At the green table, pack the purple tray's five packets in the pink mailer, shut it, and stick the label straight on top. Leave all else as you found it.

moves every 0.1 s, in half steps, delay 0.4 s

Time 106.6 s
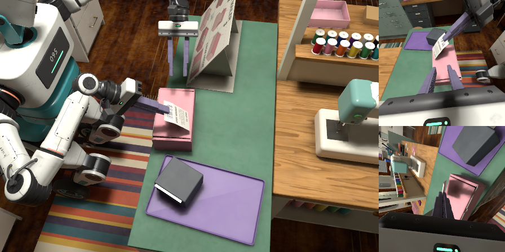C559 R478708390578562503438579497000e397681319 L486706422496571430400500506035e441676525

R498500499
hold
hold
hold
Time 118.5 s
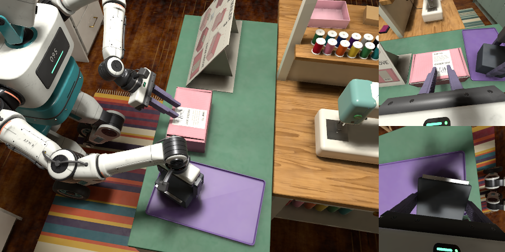C559 R486747339500600500417500555120e412692335 L485724397569571489484500401032e435654477

R501490503500424500500 L496518503
R501490503500416500500 L496516503
R501490503500412500500 L495506502
R501490503500412500500 L495494502
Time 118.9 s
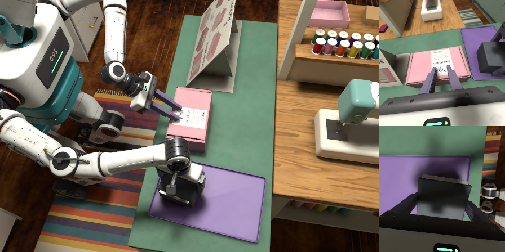C559 R488747339500600500405500533119e413691337 L486727397570570488484500401032e435655476

R499490502500412500500 L494472503
R497490501500414500500 L486450504
R497490501500422500500 L464442508
R497490501500434500500 L442446510
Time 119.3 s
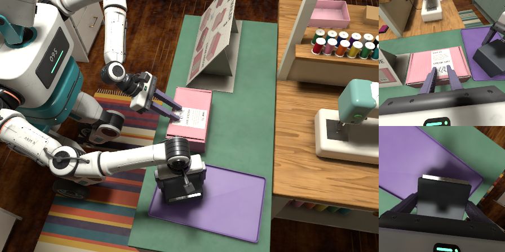C559 R488747339500600500404500473119e413691337 L485727397570570488484500401032e435655476

R492490502500450500500 L435456510
R484490500500464500500 L441470511
R478492499500474500500 L464486508
R474492497500484500500
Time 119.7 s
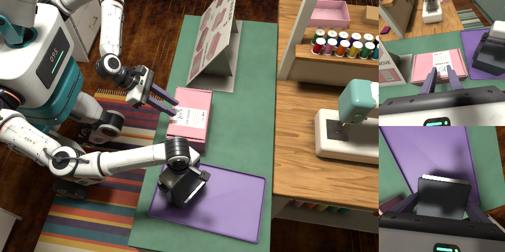C559 R488747339500600500438500421119e413691337 L482719398570571488484500401032e433651478

R479496500500492500500
R487500500
hold
hold
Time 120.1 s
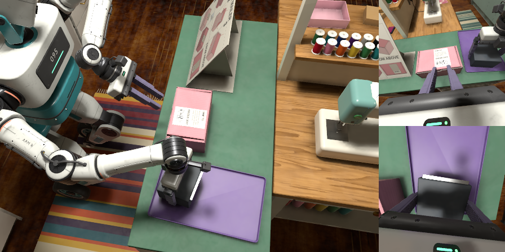C559 R485747339500600500464500407120e411691333 L470712400570571488484500401032e430645480

R496500500499500502510 L499500502500500500540
L499500502500500500540
L500498500500500500540
L498498499500500500540
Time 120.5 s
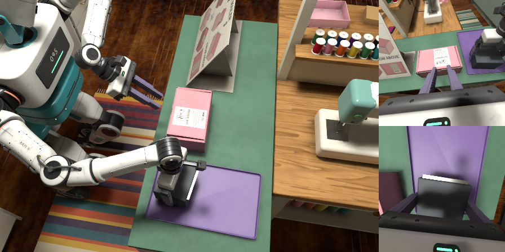C559 R483747339501600500467500406119e409692330 L470712400570571488484500401032e430645480

R498502499500500500500 L498500499500500500540
L500500500500500500540
L500500500500500500540
L500500500500500500540
L500500500500500500524
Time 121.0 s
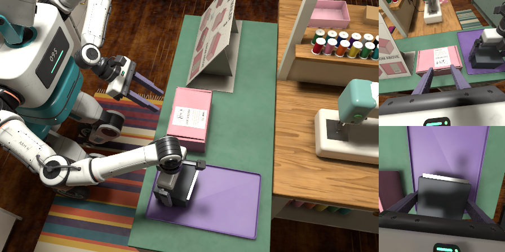C559 R482747339500600500467500405128e409692330 L470712400569571488484500401066e430645480

hold
R500496500 L500500504
R500472500 L497496519500508500500e498490529
R500446500 L494494536500516500500
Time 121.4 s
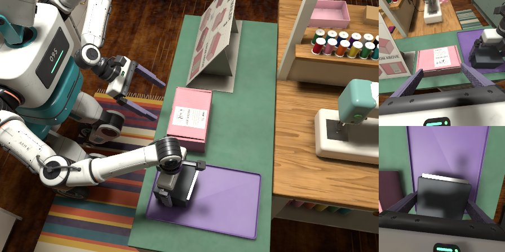C559 R482747339500600500467500405128e408692330 L470712400569571488484500401127e430645480

R499428502 L490492547500520500500
R499422502 L491492550500520500500
R494428499498498492500 L492492553500522500500
R487438500494498481500 L491492554500522500500
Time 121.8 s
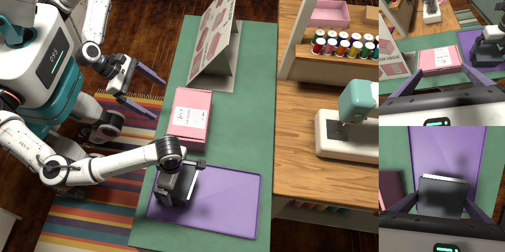C559 R482743339500600500467500406128e409691330 L470712402569571486480500402127e430644482

R477454496491498475500 L490492552500522500500
R471464495491496470500 L490494552500520500500e486512588
R466470495492496468500 L492494548500518500500e484512580
R465470497492496468500 L492494539502516501500
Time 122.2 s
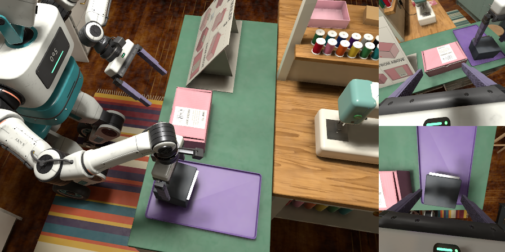C559 R481728339505600498468500405128e408683331 L468710414566571474464500407127e431644501

R466470500490496467500 L495496522502510501500
R466472500490496467500
R465472497492496468500 L500500500
R464472499491496470500
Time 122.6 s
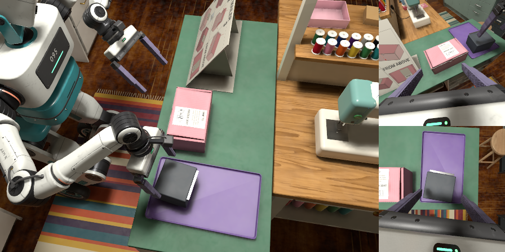C559 R475719338528596492470500404128e395684317 L466708424562570464450500413127e428647520

R468478501492496473500
R475486500495496479500
R487494500497498489500
hold
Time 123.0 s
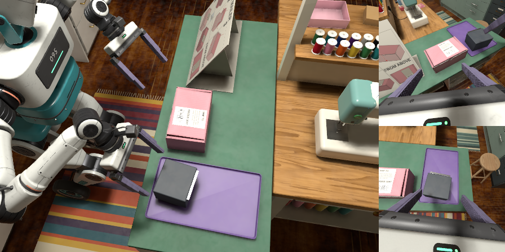C559 R467713338551585486473500404128e379686308 L465708426560571463448500415127e427648525

hold
hold
R500500500
hold
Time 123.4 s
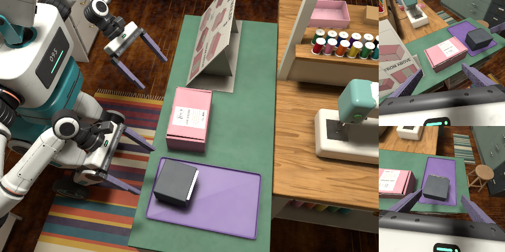C559 R463710338563576484475500403128e368688304 L465708426560571463448500415127e427648525

hold
hold
hold
hold
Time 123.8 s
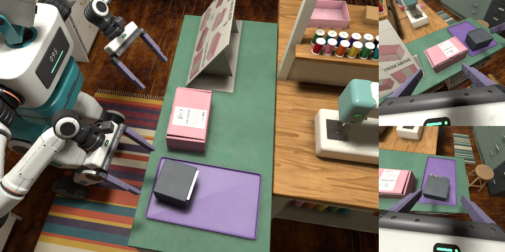C559 R463710338562577484475500403128e369688304 L465708426560571463448500415127e427648525

hold
hold
hold
hold
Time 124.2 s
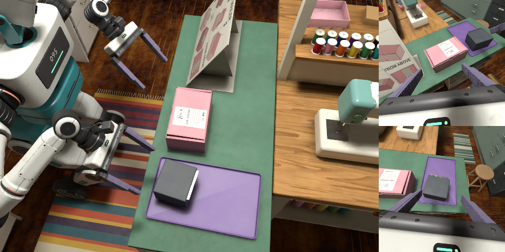C559 R463710338562577484475500403128e369688304 L465708426560571463448500415127e427648525

done
